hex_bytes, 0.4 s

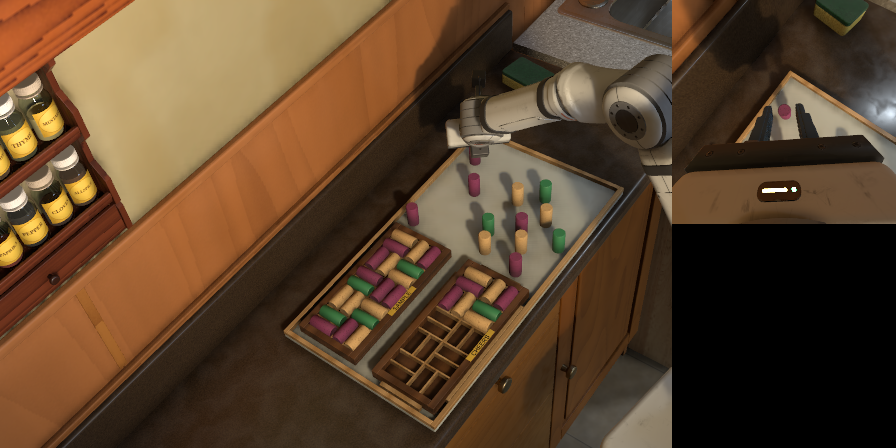R 98 1183 1238, -1 78 62, 100 0 0, 33. Base. Camera 2174, -11 74 66, 99 14 0

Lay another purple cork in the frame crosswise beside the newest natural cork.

7828008A3800800800B3F800800800
